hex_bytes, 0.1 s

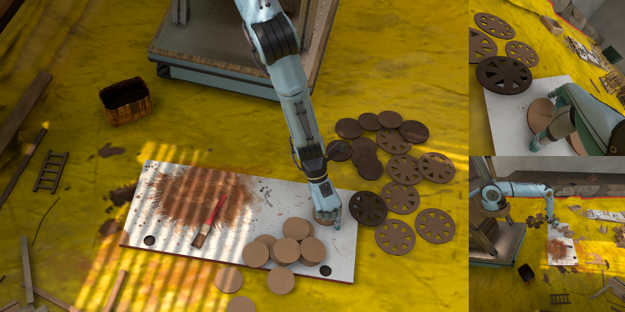R 282 1651 939, 0 100 -1, 48 -1 -88, 67, tips 15 -10 124, 15 102 125, 6 43 74, -10 40 66, -21 39 60. Camera 1680, 0 82 57, 100 0 0

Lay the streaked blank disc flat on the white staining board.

8008008008008008007577FA8187FA7FC7E37FE800800800800800800800800800
